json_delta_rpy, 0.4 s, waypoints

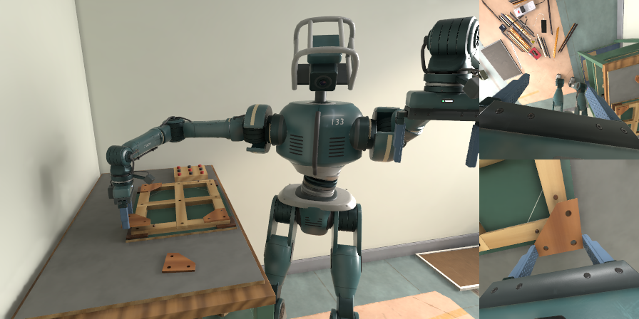R 391 -562 73, 0 0 -100, 87 50 0, 85. L 511 234 366, 0 0 -100, 0 -100 0, 110. Base. Camera 1148 56 529, -92 -29 -28, -30 96 -1

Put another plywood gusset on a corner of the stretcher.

{"right": {"position": {"x": -13.7, "y": 8.2, "z": -5.0}, "rotation": {"roll": 2.5, "pitch": 1.0, "yaw": -0.5}, "grip": 0.69}}
